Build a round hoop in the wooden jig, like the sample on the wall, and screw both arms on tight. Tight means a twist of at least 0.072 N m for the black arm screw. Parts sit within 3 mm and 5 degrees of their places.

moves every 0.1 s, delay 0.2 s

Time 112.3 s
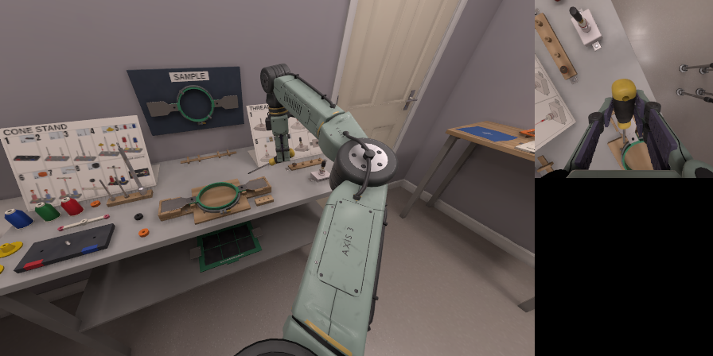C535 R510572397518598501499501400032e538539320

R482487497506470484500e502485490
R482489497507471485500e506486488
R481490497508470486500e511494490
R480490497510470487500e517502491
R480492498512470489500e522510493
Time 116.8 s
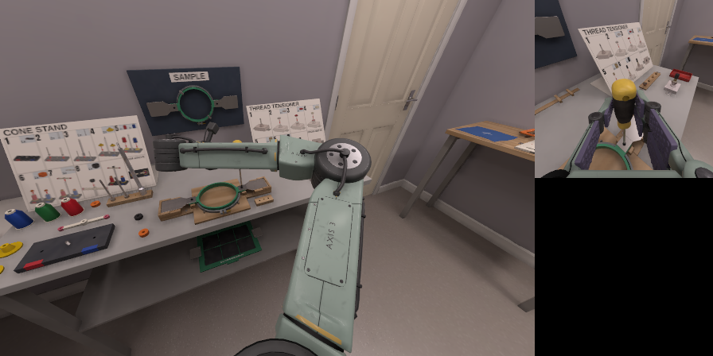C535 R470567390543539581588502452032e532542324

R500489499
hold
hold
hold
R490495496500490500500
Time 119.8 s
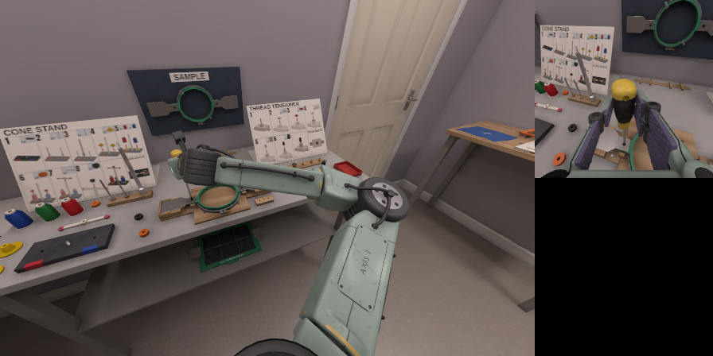C535 R428568372443538573579501562032e552561319

R499503500499516499500
R499503500500517499500
R499503500499518499500
R499503501499519500500
R499503501499518500500
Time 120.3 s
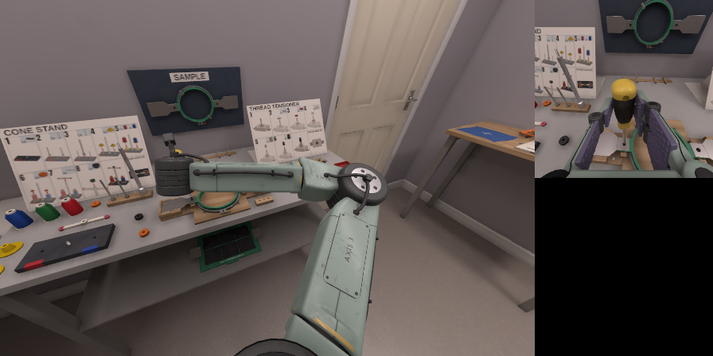C535 R428567372461538584591501542032e543556323

R499503500500518500500
R499503500500518500500
R499503501500519499500
R499503501499519500500
R499503501499519500500
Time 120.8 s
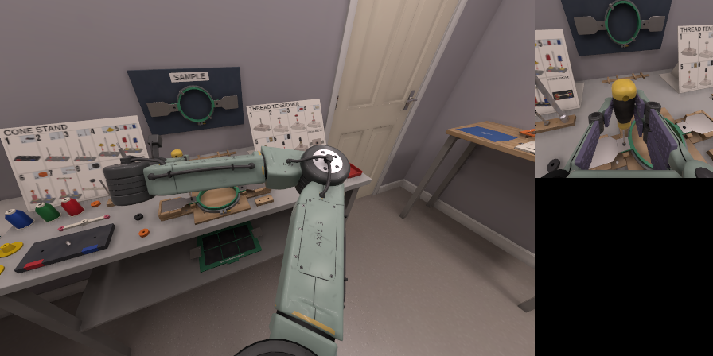C535 R427567372489538592599501511032e525548329

R499503501500516500500
R500503501500505500500
R502502501500493500500
R502499501499492500500
R501495500
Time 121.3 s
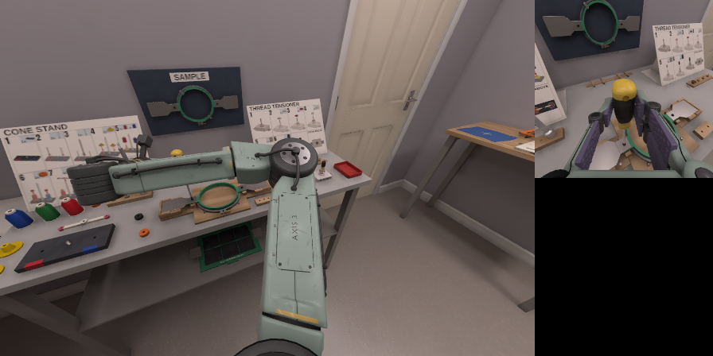C535 R426568372508538592600501491032e510545331

R499489500
R500486500
R500490500
R500496500
hold
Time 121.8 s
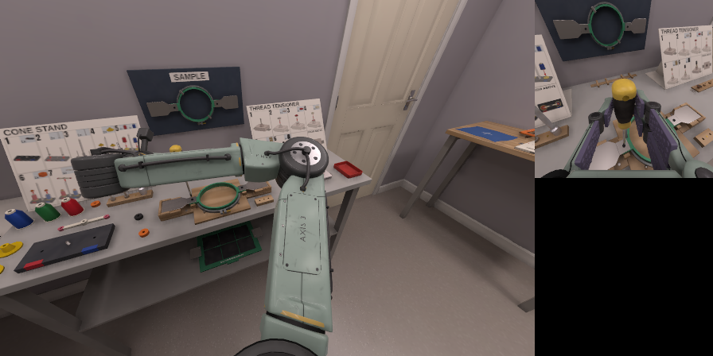C535 R427563372503539592600501496032e514544330

hold
R513497503500501500500
R526494507498503501500e521497494
R539493511493512502500
R545494513487521502500
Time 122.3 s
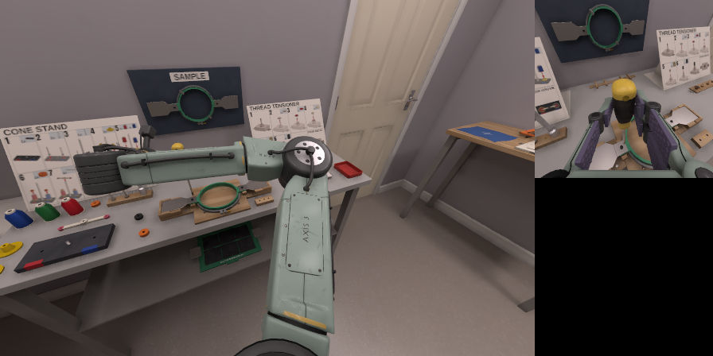C535 R430562373504539592600501495032e516544329

R547499513484527504500e500491496
R545501512484529506500e498485494
R544502511485530507500e498481492
R541504510485529508500e500481491
R539505510486529510500e502482490
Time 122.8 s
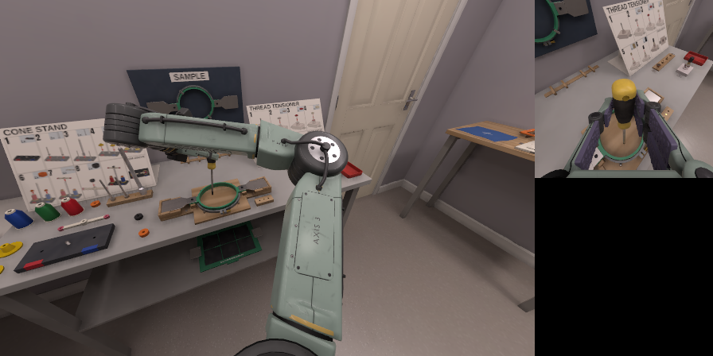C535 R455561380537564568587502451032e520538326

R538506510488529512500e504487492
R538507509489528513500e506493494
R537508509490528514500e508498496
R537509510492528516500e512502497
R536510510494528516500e514506499
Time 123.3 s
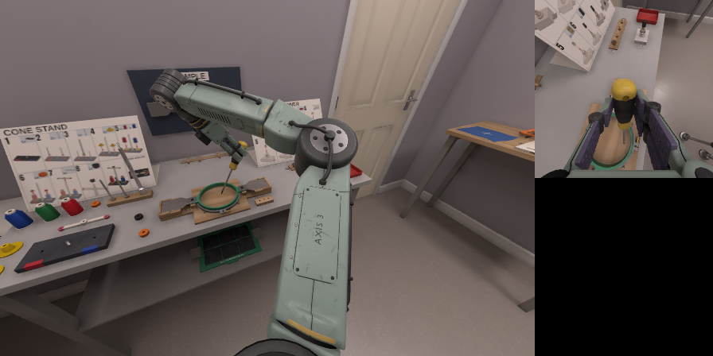C535 R473564385546583531555501416032e522533323

R536512510495528517500e518511500
R535513510497528517500e521515500
R535515510499528517500e525517498
R534516510501528517500e528518497
R535517511502528518500e533519492
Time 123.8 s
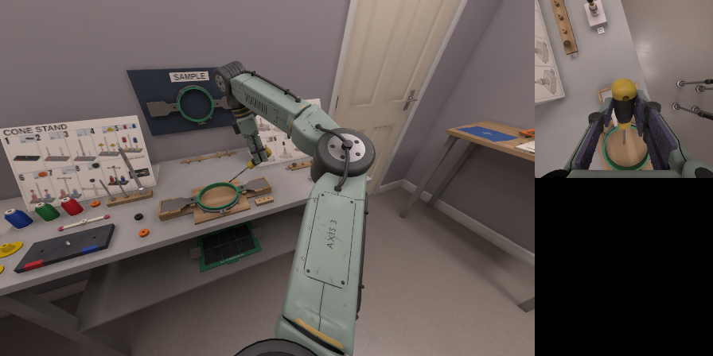C535 R492570390526596503505502400032e530537322

R535519511504528519500e538520488
R533522511506527518500e540522484
R534525512508528517500e543526480
R534531512510526516500e544532477
R535538512511524516500e545536472
